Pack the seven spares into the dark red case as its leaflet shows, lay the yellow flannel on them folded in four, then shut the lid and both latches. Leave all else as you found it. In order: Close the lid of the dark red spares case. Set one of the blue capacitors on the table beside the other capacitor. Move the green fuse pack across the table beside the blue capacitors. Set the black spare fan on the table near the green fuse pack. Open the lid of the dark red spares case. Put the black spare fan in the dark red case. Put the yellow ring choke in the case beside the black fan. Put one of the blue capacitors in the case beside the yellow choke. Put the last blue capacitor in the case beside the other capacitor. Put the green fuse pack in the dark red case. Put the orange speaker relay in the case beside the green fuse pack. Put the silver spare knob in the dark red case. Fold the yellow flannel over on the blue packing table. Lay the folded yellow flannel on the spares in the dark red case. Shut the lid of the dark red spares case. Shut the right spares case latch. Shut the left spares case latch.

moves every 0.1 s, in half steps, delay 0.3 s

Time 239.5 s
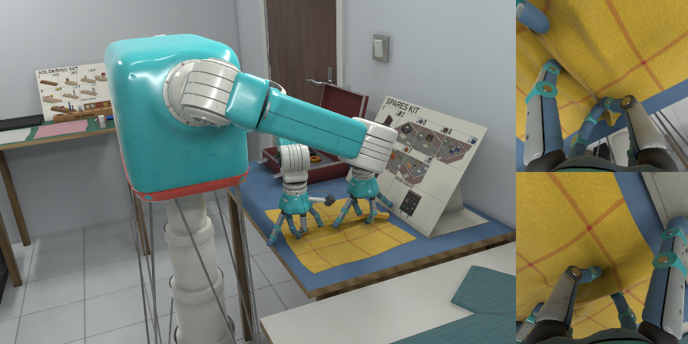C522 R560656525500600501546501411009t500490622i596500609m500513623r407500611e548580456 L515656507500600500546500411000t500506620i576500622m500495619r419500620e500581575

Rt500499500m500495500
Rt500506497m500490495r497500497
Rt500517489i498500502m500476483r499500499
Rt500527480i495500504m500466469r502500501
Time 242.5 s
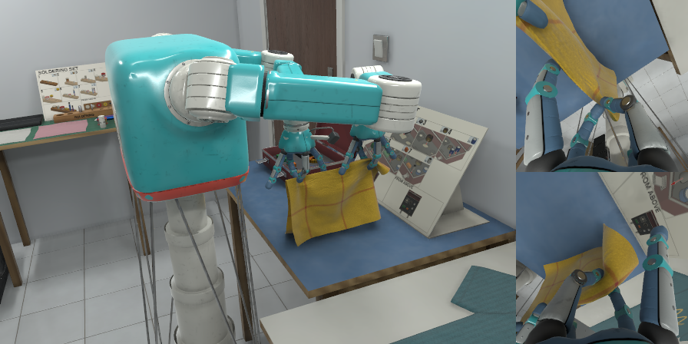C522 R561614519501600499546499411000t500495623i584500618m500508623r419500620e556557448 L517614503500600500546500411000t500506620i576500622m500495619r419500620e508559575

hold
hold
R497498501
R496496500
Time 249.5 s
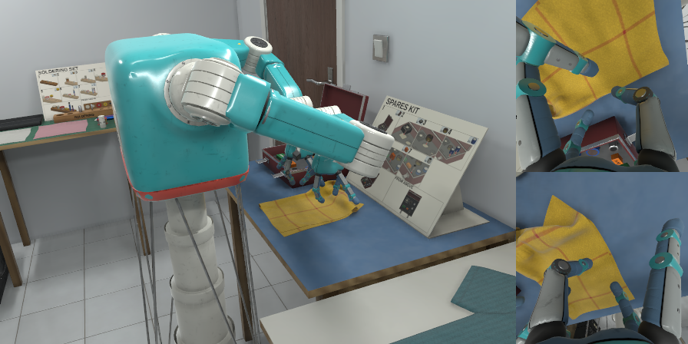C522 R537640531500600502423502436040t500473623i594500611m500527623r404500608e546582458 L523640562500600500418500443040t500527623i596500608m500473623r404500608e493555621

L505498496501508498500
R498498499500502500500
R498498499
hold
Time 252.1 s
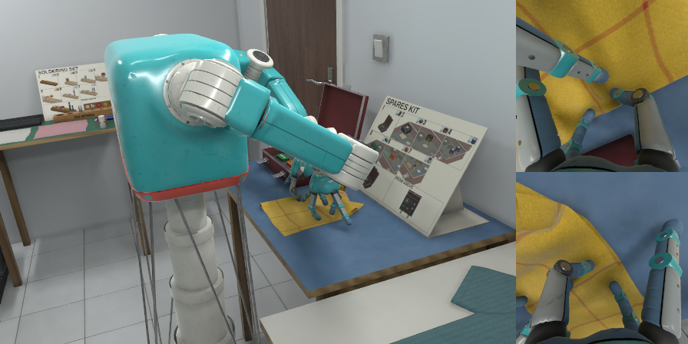C522 R536655534500600500417500444033t500478623i593500611m500524623r404500608e540590463 L527655565501600500415501447033t500523623i596500608m500477623r404500608e493565618

Rt500504501m500497501 Lt500495500m500504500
Rt500504501m500497501 Lt500495500m500504500
Rt500505500m500496500 Lt500495500
Rt500505500m500496500 Lt500496500m500504500
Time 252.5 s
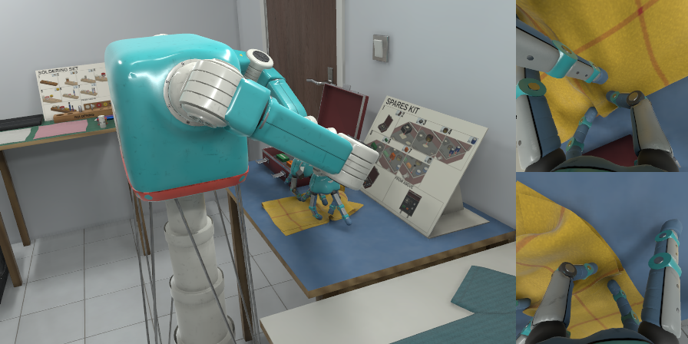C522 R536655534500600500417500444024t500483623i593500612m500520622r404500608e540590463 L527655565500600500415500447021t500517623i596500608m500482623r404500608e493565618

Rt500505500m500496500 Lt500496500
Rt500504500m500496500 Lt500496500m500504500
Rt500504500m500496500 Lt500495500m500504500
Rt500504500m500496500 Lt500495500m500505500
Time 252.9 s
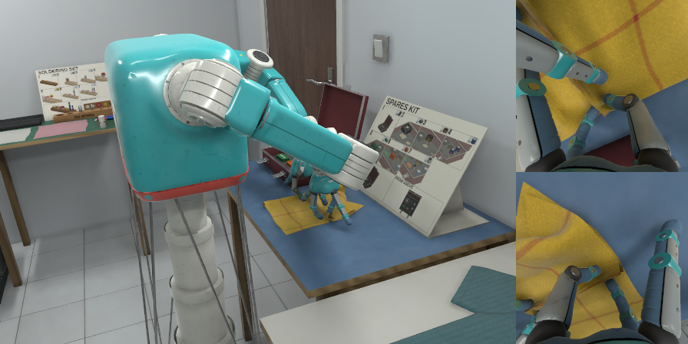C522 R536655534500600500417500444013t500489623i593500612m500516623r404500608e540590463 L526656565500600500415500447011t500511623i596500608m500486623r404500608e493565618

Rt500499500m500496500 L499504502t500500499m500503500
Rm500496500 Lt500488493i498500502m500516491r502500502
Rm500495500 Lt500478484i497500503m500530478r505500504
R499506497498500499500t500506497i503500497m500493496r501500501 Lt500472478i495500504m500536467
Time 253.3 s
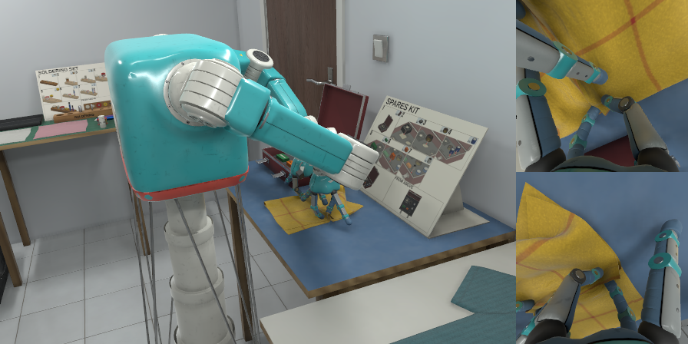C522 R536655534500600500417500444006t500494623i593500612m500513623r404500608e540590463 L527655565500600500415500447007t500507624i596500608m500487624r404500608e493565618

Rt500517490i501500499m500479486r503500503 Li495500504m500534469r505500504
Rt500525481i498500501m500469473r505500504 Li495500504r505500504
Rt500526480i496500503m500467470r506500505 Li495500504r505500504
Rt500525480i496500503r505500504 Li494500504r506500504
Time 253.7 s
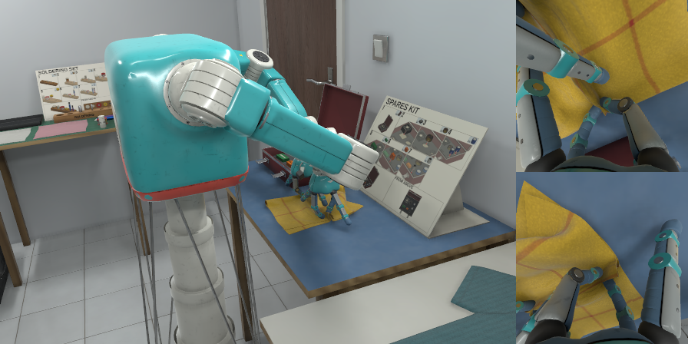C522 R536655534500600500417500444003t500492623i593500612m500509623r404500608e540590463 L527656565500600500415500447000t500504622i593500611m500491622r407500611e493565618

Ri498500502r505500504 Li494500504r506500504
Ri499500501r505500504 Li494500504r506500504
Rr505500504 Li494500503r506500503
Rr503500502 Li495500503
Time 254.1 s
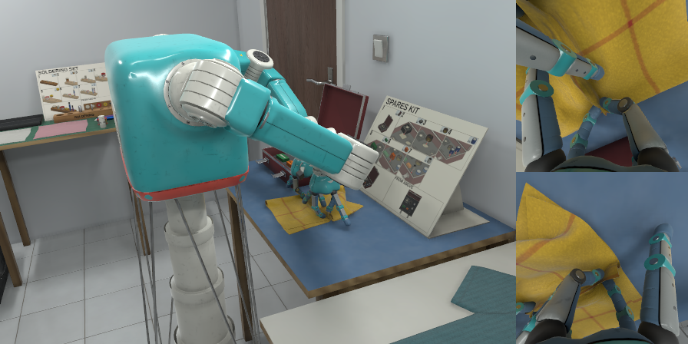C522 R536656534501600500417500444000t500495622i586500616m500509622r409500613e540590463 L527656565500600500415500447000t500504622i587500616m500491622r413500616e493565618

Rr502500501 Li496500502r503500502
Ri499500500 Li496500502r504500502
R498500496r502500501 L499498502i497500501
R498482496r504500502 L499480502r501500500
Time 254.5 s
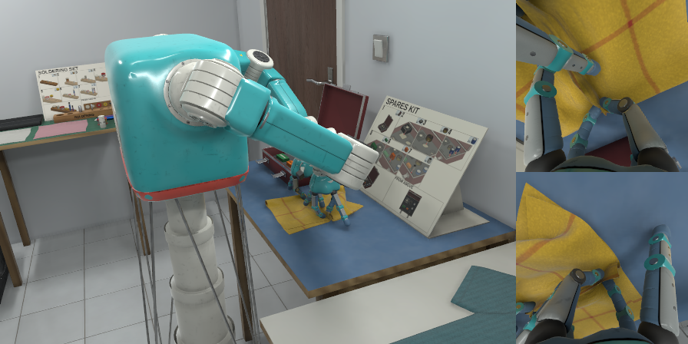C522 R536656534501600500417500444000t500495622i586500617m500509622r415500617e540590463 L527656565500600500415500447000t500504622i580500620m500491622r421500620e493565618

R499460497 L499458502i498500501r501500500
R501434498r504500502 L499434502r501500500
R500416500r504500502 L498416499
R497406501r504500502 L498406499
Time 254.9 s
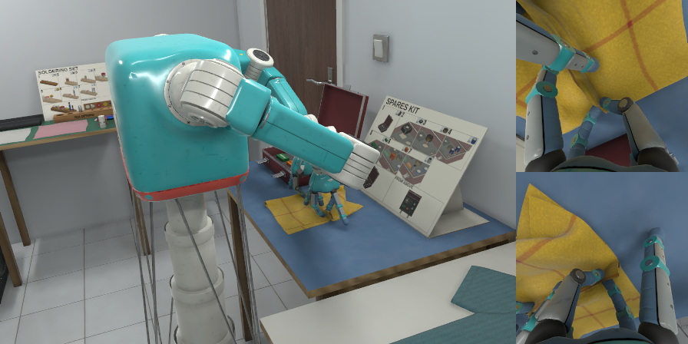C522 R536653534500600499417500444000t500495622i581500620m500509622r418500619e540589463 L527653565500600500415500447000t500504622i576500621m500491622r423500621e493565619

R497402501 L498402499
R497402501r503500501 L498402499
R499404502 L500406500
R499414502 L500414500
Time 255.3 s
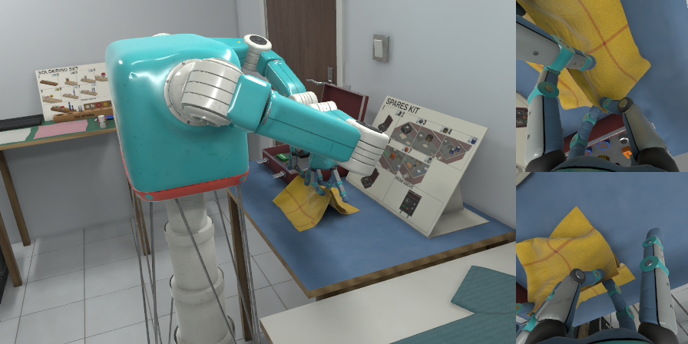C522 R536635534501600499417500444000t500495622i581500620m500509622r422500621e545582463 L527635565500600500415500447000t500504622i575500622m500491622r425500622e493554622

R497426501e517450506 L498426499e493452503
R497442501e517450503 L498442499e496460502
R499456502502502501500e513456501 L498458499
R498476499e508474498 L498476499
